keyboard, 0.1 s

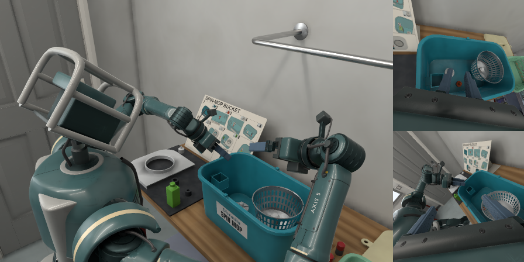R 189 394 656, -41 46 79, 89 39 23, 110. L 91 542 891, 70 71 7, 29 -20 -94, 28. Base. Camera 810, -1 45 89, 100 2 0

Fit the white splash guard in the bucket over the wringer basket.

L> a16 f10 w23 q7
